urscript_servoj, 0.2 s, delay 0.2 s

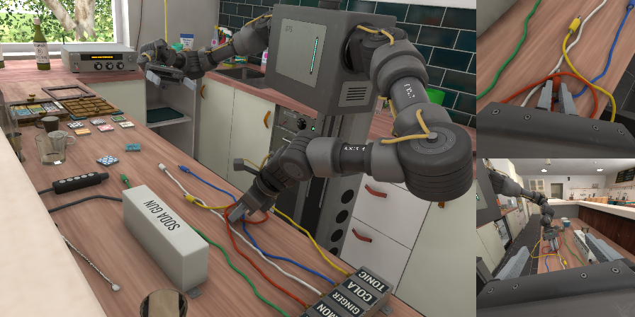R joints 44 46 -37 107 -51 38 -137, 471 -125 276, -12 99 -7, 97 13 21, 110. L joints 59 59 -93 126 -36 -31 -98, 417 223 20, 33 -42 -84, -79 -62 0, 14. Torso joints 848. Camera 775 854 526, -44 -79 -43, -89 45 9
servoj([0.7622, 0.8004, -0.6513, 1.8627, -0.8880, 0.6621, -2.3991]) # right
rq_move(0) # right
servoj([1.0265, 1.0334, -1.6177, 2.2061, -0.6370, -0.5403, -1.7128]) # left
rq_move(222) # left
set_torso([0.848])

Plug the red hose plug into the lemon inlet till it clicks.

servoj([0.7608, 0.8002, -0.6516, 1.8645, -0.8873, 0.6601, -2.3996]) # right
servoj([1.1709, 0.9790, -1.6761, 2.2657, -0.9237, -0.5469, -1.4377]) # left
rq_move(255) # left
set_torso([0.849])
